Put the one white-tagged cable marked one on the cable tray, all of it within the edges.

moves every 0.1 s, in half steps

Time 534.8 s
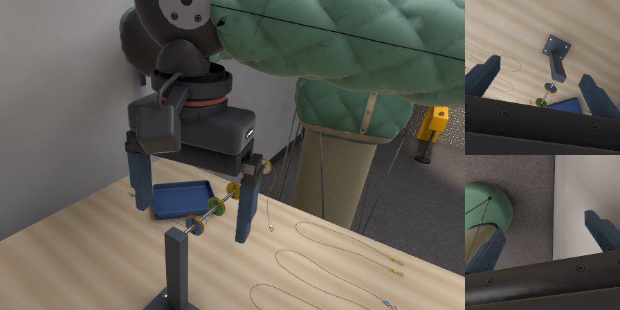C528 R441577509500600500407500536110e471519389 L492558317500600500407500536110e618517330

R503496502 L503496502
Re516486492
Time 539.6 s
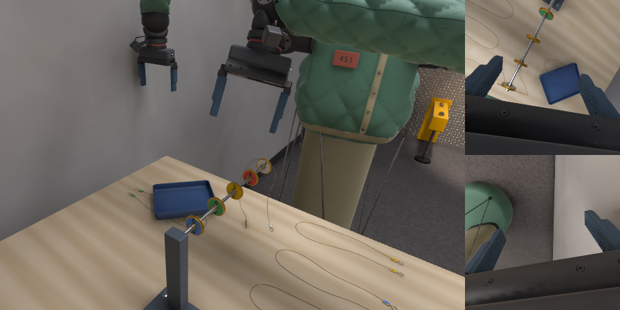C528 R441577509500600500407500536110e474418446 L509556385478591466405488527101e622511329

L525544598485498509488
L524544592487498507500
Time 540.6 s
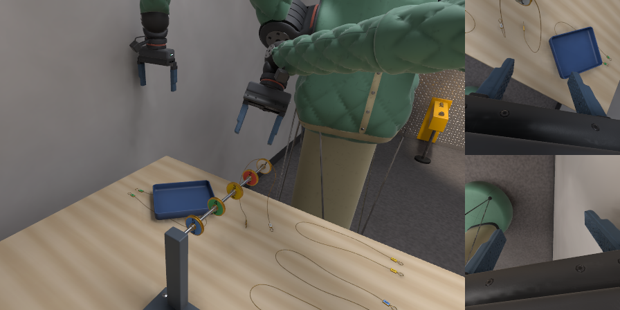C528 R441577509500600500407500536110e474418445 L518580422471580448405483527075e589501344

L504500505500500500500
L503498502
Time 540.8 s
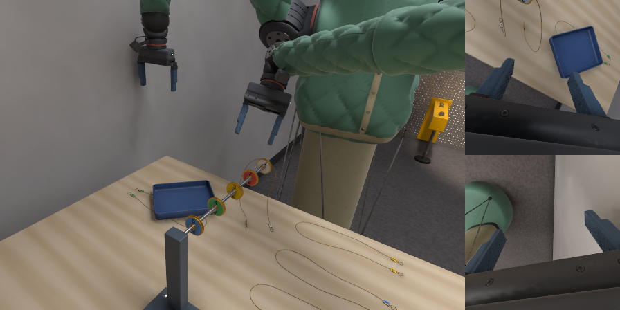C528 R441577508500600500407500536110e474418445 L518580422471580447405483527075e588502344

hold
hold
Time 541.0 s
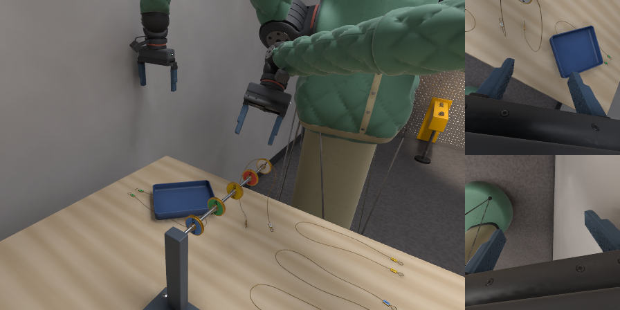C528 R441577509500600500407500536110e474418446 L518580422471580447405483527075e588502344

hold
L503496502
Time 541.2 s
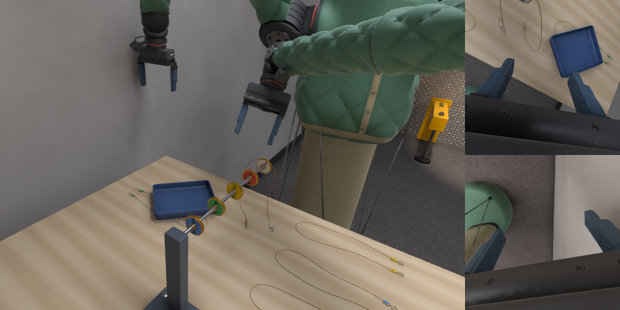C528 R441577509500600500407500536110e474418446 L518580422471580448405483527075e588502344

L504494501
hold
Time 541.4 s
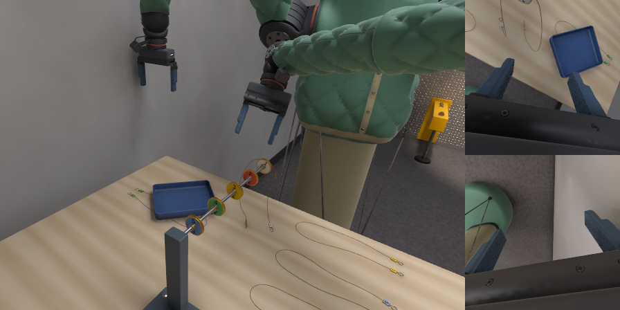C528 R441577509500600500407500536110e474418446 L518579422471580448405483527075e588501344

L503496502
hold
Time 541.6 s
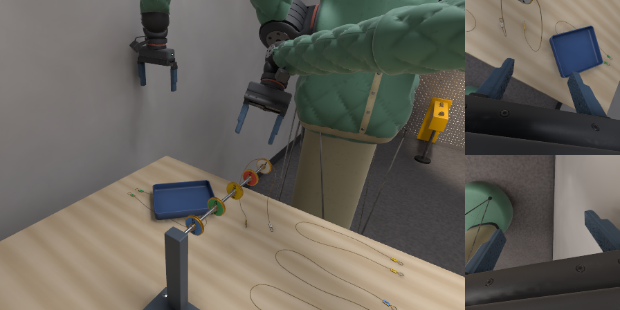C528 R441577509500600500407500536110e474418445 L518579422471580448405483527075e588501344

hold
L517502491499502502460
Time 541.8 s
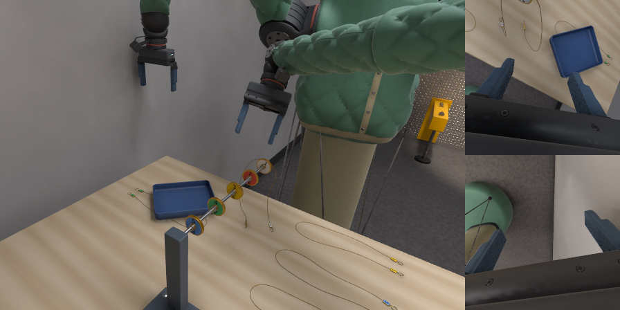C528 R441577509500600500407500536110e474418445 L519579422471580448405483527075e588501344

L532506479498502503460
L544510466496504505460
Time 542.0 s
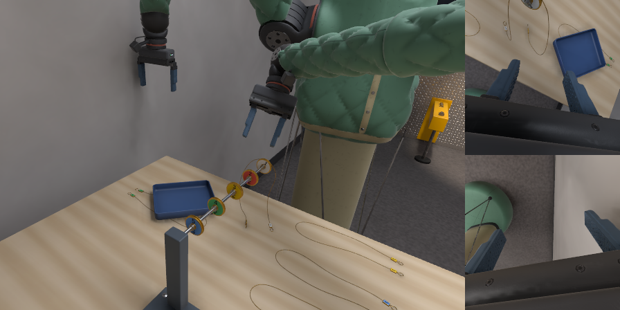C528 R441577509500600500407500536110e474418445 L522581419469579447406482528050e592501342

L548514458495504504467
L548520454495506504500
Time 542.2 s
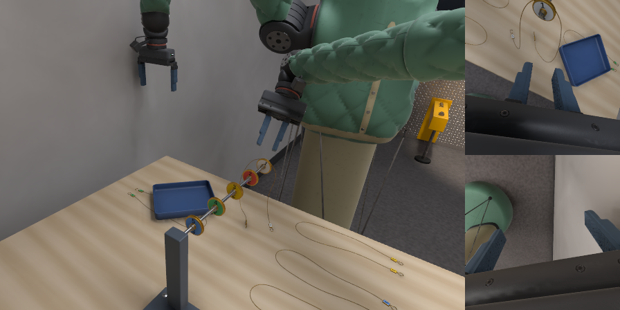C528 R442577508500600500407500536110e474418445 L527583414467577446407481530028e598500339

L542526452494506505500
L531532451494506505500
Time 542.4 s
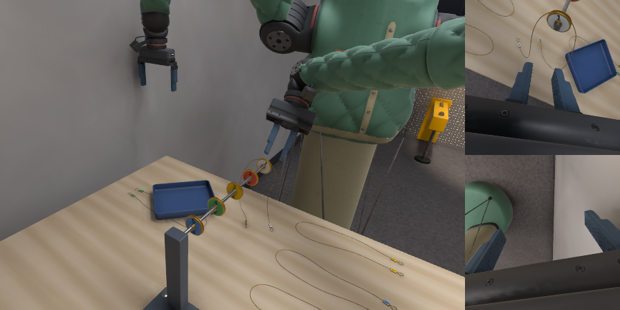C528 R441577509500600500407500536110e474418446 L531586409464575445408480533028e604500336

L519536449495506506500
L505542448495506506500
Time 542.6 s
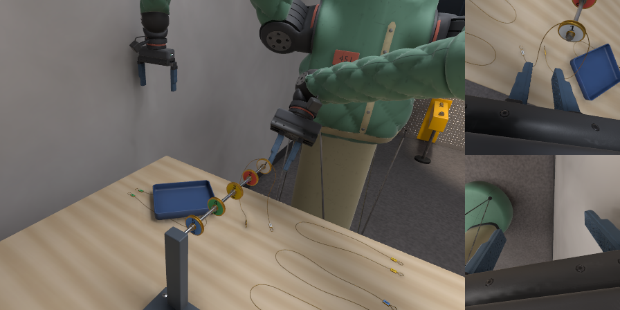C528 R441577509500600500407500536110e474418446 L532590403461574445409478535028e610501334

L493544454495506506500
L485538463496504505500
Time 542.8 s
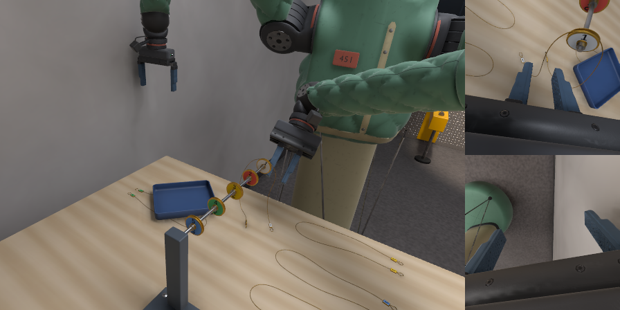C528 R441577508500600500407500536110e474418446 L531595398458572444410477538028e613504332

L485530473498502503500
L488520483
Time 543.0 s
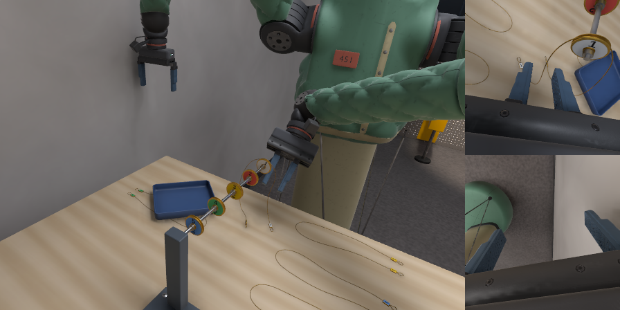C528 R441577508500600500407500536110e474418446 L529598396457571444411477538028e614505332

L491514488
L496506495
